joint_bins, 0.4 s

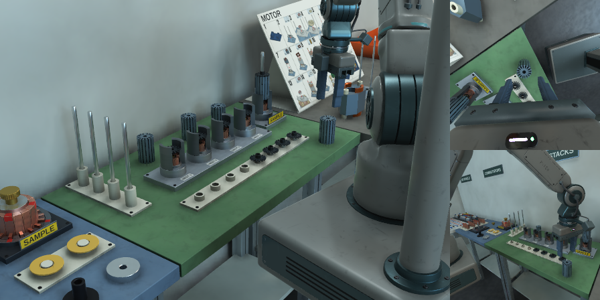R joints 47 38 12 100 -6 45 70, 475 -314 899, 1 6 -100, -97 23 0, 54. Torso joints 521. Camera -406 765 1407, 69 -58 -43, -65 -76 -1

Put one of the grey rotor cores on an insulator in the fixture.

120 128 122 132 120 119 137 126 128
